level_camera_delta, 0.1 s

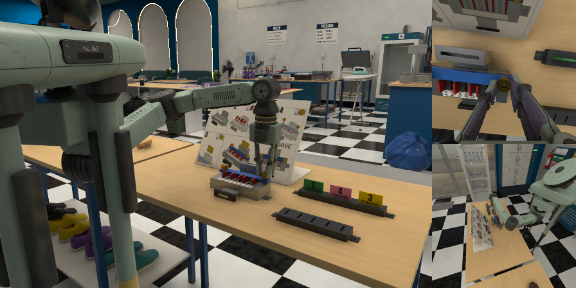R 142 338 940, 0 100 0, 85 0 -52, 25. Base. Camera 415, -1 26 97, 100 3 0

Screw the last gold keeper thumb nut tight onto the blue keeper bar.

R501501501500557500475 B500500500
